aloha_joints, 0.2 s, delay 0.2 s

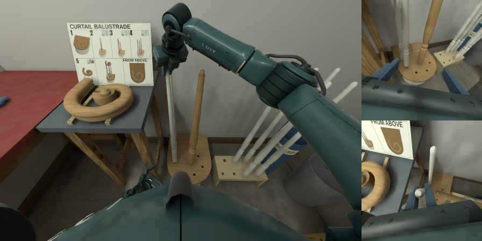R joints 90 3 -70 65 -116 82 32, 619 57 803, 47 23 -85, 44 -90 0, 16. L joints -4 31 -48 89 -55 -9 -102, 386 93 360, 72 -50 -48, -57 -82 -1, 110. Torso joints 298. Base. Head 0 46. Camera 110 0 1037, 70 0 -72, 0 -100 0
[-0.068, 0.535, -0.837, 1.548, -0.965, -0.156, -1.781, 1.00, 1.570, 0.058, -1.215, 1.130, -2.028, 1.427, 0.563, 0.15, 0.298, 0.000, 0.000, 0.000, 0.000, 0.798]

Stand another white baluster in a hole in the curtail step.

[-0.069, 0.535, -0.836, 1.548, -0.966, -0.155, -1.781, 1.00, 1.560, 0.060, -1.221, 1.138, -2.035, 1.420, 0.569, 0.00, 0.298, 0.000, 0.000, 0.000, 0.000, 0.798]
